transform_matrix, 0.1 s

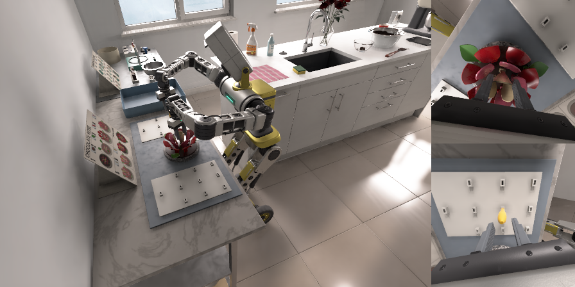R 385 -331 141, -4 0 -100, -98 -20 3, 37. L 394 -30 127, -2 3 -100, 87 49 0, 41. Base. Camera 569 965 895, -27 -71 -65, -92 39 -5
right matrix: 0.203 -0.978 -0.036 0.385 -0.979 -0.203 0.004 -0.331 -0.011 0.035 -0.999 0.141; gripper: 0.037
left matrix: -0.491 0.871 -0.019 0.394 0.870 0.491 0.034 -0.030 0.039 0.001 -0.999 0.127; gripper: 0.041
base: 0.000 0.000 0.000

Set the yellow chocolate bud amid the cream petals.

right matrix: 0.212 -0.977 -0.036 0.386 -0.977 -0.212 0.003 -0.330 -0.011 0.035 -0.999 0.138
left matrix: -0.491 0.871 -0.019 0.393 0.870 0.491 0.028 -0.029 0.034 -0.002 -0.999 0.126; gripper: 0.037
